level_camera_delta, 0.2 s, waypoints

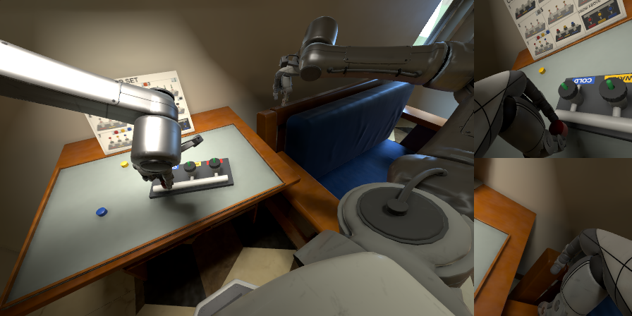R 168 274 602, 0 100 0, -24 0 97, 29, tips 14 20 134, 17 82 135, 7 47 80, -11 43 71. L -216 382 287, -1 100 -1, 80 0 -60, 11, tips 15 -31 134, 17 -68 135, 7 -49 68, -11 -47 60. Base. Camera 502, 0 70 71, 100 0 0

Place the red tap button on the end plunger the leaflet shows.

R499500500t500499500i500500500m500500500r500500499 L536490534501519499489t501483495i502517495m500501500r499500499 B500500500
